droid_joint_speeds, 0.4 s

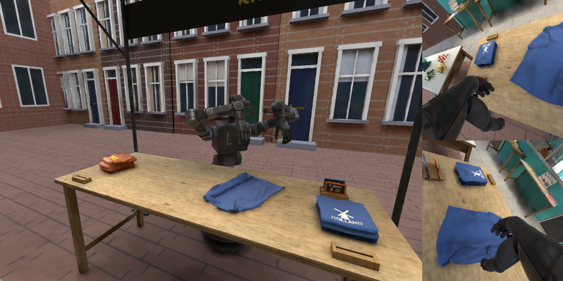R joints 134 36 -93 104 93 -93 74, 484 -124 269, -13 1 -99, 98 -14 -13, 65, tips 15 7 124, 21 87 125, 4 88 125, -13 88 122, -27 90 109. L joints 133 36 -93 97 95 -88 57, 508 127 271, -16 1 -99, -98 6 16, 66, tips 15 -7 125, 21 -89 126, 4 -88 125, -13 -89 122, -28 -90 109. Torso joints 182. Base. Camera 1510 -706 545, -92 33 -22, 34 94 0

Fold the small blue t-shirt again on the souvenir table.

[-0.07, 0.27, -0.10, 0.40, -0.36, 0.12, 0.19, 0.39, 0.000, 0.011, 0.000, 0.000, -0.010, 0.000, 0.000, -0.007, 0.000, 0.000, -0.010, 0.000, 0.000, -0.007, 0.000, -0.03, -0.23, -0.08, 0.23, -0.17, 0.02, 0.70, 0.43, 0.000, -0.012, 0.000, 0.000, 0.007, 0.000, 0.000, 0.005, 0.000, 0.000, 0.007, 0.000, 0.000, 0.003, 0.003, 0.001, 0.000, 0.000, 0.000]
